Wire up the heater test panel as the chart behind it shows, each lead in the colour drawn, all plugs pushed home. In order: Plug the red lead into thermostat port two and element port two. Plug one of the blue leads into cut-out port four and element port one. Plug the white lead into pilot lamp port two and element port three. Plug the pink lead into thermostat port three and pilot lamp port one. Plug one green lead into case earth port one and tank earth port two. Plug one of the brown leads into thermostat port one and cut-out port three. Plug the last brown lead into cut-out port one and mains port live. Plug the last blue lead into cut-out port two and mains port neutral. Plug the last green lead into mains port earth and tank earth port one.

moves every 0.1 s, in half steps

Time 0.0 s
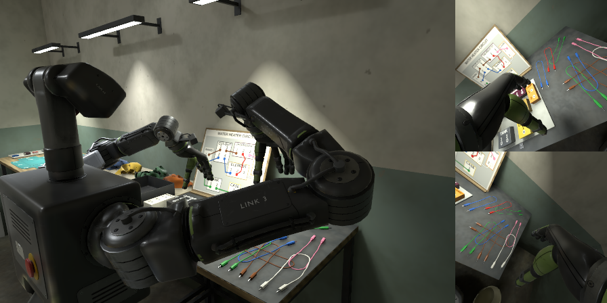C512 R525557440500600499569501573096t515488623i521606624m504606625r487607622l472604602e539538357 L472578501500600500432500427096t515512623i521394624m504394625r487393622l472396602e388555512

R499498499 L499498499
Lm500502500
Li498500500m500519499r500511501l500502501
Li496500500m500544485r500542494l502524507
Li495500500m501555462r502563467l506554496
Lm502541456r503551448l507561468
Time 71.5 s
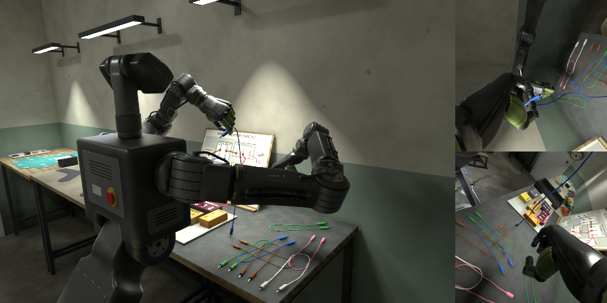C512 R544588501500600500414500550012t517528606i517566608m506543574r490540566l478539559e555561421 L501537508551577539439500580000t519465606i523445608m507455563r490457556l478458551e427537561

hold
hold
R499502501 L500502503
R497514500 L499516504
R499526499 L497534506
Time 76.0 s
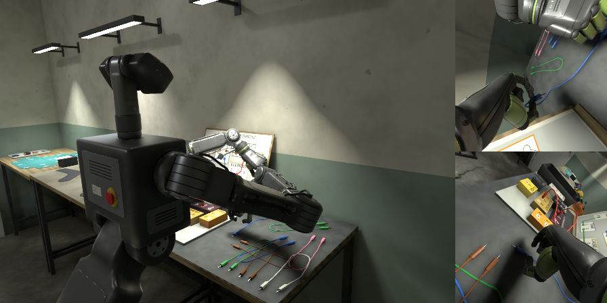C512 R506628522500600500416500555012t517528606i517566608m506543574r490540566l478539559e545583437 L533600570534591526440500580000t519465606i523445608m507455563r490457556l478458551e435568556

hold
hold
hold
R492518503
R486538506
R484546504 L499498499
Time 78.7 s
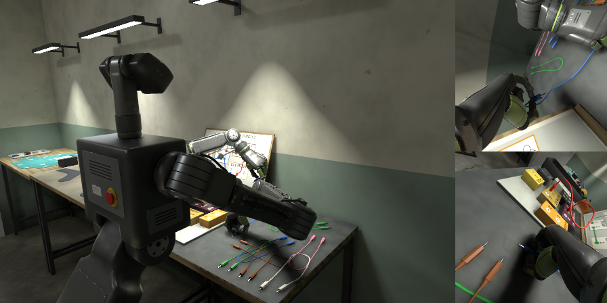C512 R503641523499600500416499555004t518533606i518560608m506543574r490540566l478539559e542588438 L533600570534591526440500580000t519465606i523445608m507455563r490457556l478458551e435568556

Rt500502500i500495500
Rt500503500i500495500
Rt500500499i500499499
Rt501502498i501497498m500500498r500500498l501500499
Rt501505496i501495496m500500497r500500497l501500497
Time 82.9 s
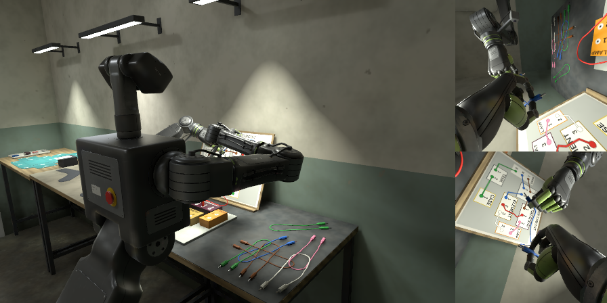C512 R515562555582544538463489592000t517535606i519556608m507545563r490543556l478542551e540556462 L495570581578561517470511595000t519465606i523445608m507455563r490457556l478458551e395572565

L503498494
hold
R501498496
hold
hold
B500500505
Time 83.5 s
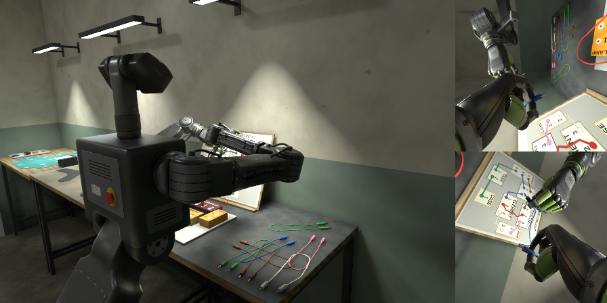C512 R515562555582544538463489592000t517535606i519556608m507545563r490543556l478542551e540556462 L496570581578561517470511595000t519465606i523445608m507455563r490457556l478458551e395572565

B501500518
B501501536
B501501551
B501501558
B501501559
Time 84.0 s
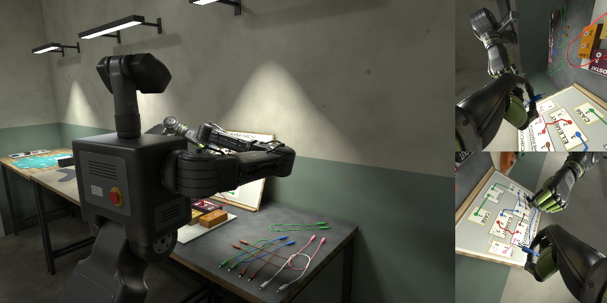C512 R499563567575544549450489586000t517535606i519555608m507545563r490543556l478542551e536556478 L475570589574561528457511589000t519465606i523445608m507455563r490457556l478458551e378572559

B501502552
B501501538
B500500520
hold
hold
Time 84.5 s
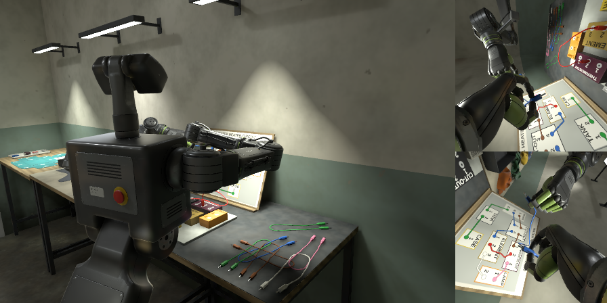C512 R483562575569544558440489579000t517535606i519555608m507545563r490543556l478542551e532556491 L457570594570561537446512584000t519465606i523445608m507455563r490457556l478458551e364572552

Rt502509496i501491494
hold
hold
hold
hold
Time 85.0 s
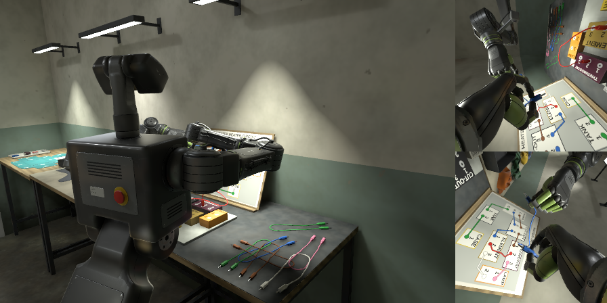C512 R483562575569544558440489579000t518535606i519555608m507545563r490543556l478542551e532556491 L458570594571561537447512584000t519465606i523445608m507455563r490457556l478458551e365572552

hold
hold
hold
R496514493 L496516493
R491536489 L493538487
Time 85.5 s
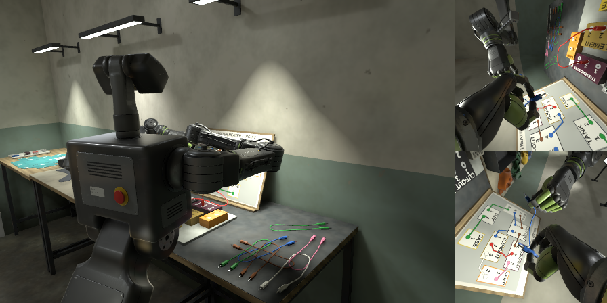C512 R483564574569544558440489579000t518535606i519555608m507545563r490543556l478542551e531557491 L457572594570561537447511584000t519465606i523445608m507455563r490457556l478458551e364573552

R487562482 L489562483
R481578476 L484582479
R480588475 L481592476
R480590475e491550492 L480594475500502500500e470536471
R483586475e491546492 L480594475e473532471
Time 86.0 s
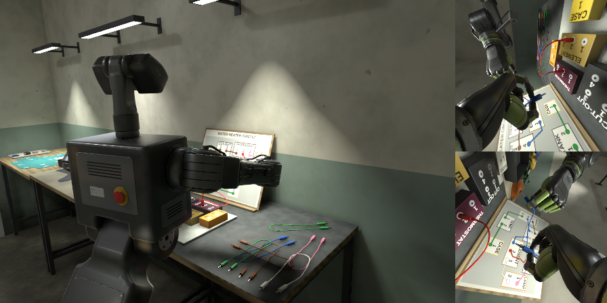C512 R478585569569544558440489579000t518535606i519555608m507545563r490543556l478542551e530570489 L453594588571561536447511584000t519465606i523445608m507455563r490457556l478458551e356583544

R483578478e489544492 L483594478e479532471
R487560482e489534494 L489586480499500501500
R493538487 L491576486
R497516492 L496558490
R500502497 L499538496
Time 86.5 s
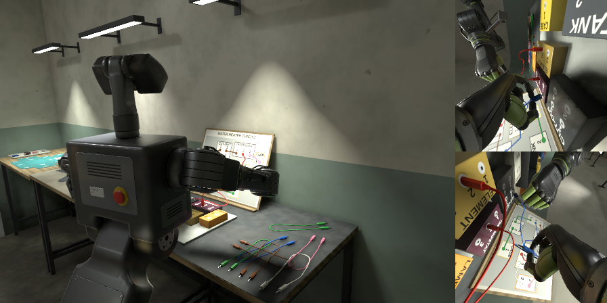C512 R475599565569543558440489579000t518535606i519555608m507545563r490543556l478542551e528578487 L449618585570561536447511584000t519465606i523445608m507455563r490457556l478458551e352591538

L500518497
hold
hold
hold
hold
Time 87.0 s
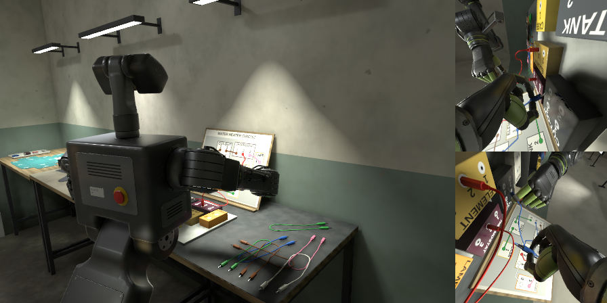C512 R475600565569544558440489579000t518535606i519555608m507545563r490543556l478542551e528578487 L449619585570561536447511584000t519465606i523445608m507455563r490457556l478458551e353592537

hold
hold
L501496499
hold
L501496496
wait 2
L500498497503500497500
L499500496504500496500
